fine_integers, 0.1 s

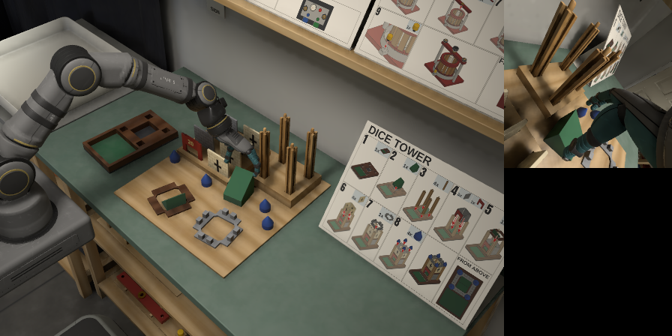R 557 -207 106, 0 0 -100, 26 -97 0, 77, tips 13 -6 105, 20 84 105, 5 84 105. Base. Camera -192 -1021 1119, 51 53 -68, 72 -70 0
55735,-20682,10630,-31138,-4121,27,7734,1262,-585,10463,1997,8405,10509,547,8412,10546,0,0,0

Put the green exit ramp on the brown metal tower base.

55517,-20725,9004,-31121,-4149,14,6802,1262,-185,10463,1997,7805,10509,547,7912,10546,2,8,-3
